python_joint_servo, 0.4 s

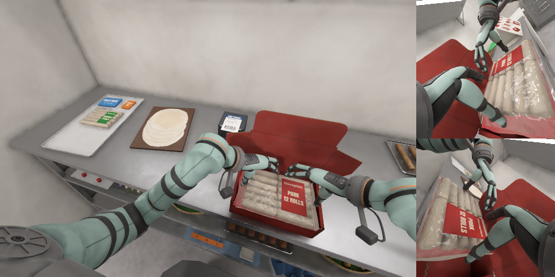R joints 22 47 -18 129 83 -73 17, 406 -129 1015, 18 24 -95, 54 79 30, 81, tips 12 -11 103, 18 89 104, 3 90 106. L joints 30 13 -27 123 63 -95 28, 407 -19 1015, 17 -25 -95, -53 79 -30, 81, tips 12 13 102, 18 -89 104, 3 -90 105. Torso joints 308. Base. Head 19 41. Camera 105 27 1441, 67 24 -70, 32 -95 -2
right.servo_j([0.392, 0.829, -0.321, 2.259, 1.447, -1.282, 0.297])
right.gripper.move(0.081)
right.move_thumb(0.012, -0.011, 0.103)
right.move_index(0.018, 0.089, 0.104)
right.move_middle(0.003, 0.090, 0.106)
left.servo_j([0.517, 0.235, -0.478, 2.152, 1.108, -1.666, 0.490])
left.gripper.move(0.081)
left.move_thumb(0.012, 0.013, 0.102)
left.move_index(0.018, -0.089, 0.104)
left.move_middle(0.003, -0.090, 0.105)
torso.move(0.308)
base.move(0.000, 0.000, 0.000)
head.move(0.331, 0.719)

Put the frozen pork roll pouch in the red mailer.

right.servo_j([0.410, 0.765, -0.350, 2.091, 1.431, -1.216, 0.151])
right.gripper.move(0.073)
right.move_thumb(0.027, 0.015, 0.107)
right.move_index(0.018, 0.090, 0.104)
right.move_middle(0.003, 0.090, 0.105)
left.servo_j([0.555, 0.244, -0.513, 1.970, 1.039, -1.462, 0.374])
left.gripper.move(0.075)
left.move_thumb(0.027, -0.010, 0.107)
left.move_index(0.018, -0.089, 0.105)
head.move(0.328, 0.720)
